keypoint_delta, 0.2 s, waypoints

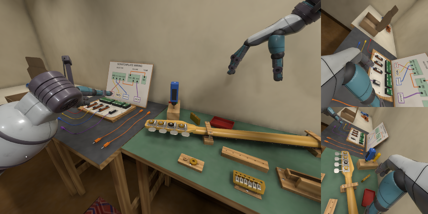R 327 84 453, -1 100 0, -64 0 77, 119, tips 21 -14 152, 30 130 154, 6 130 155. L -294 209 537, 37 37 85, 91 -33 -25, 119, tips 21 13 152, 30 -130 154, 6 -130 154. Base. Head 33 26. Camera 399, 0 44 90, 100 0 0

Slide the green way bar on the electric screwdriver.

R500500500500500500500500500t500500500i500500500m500500500 L500500500 B503474545
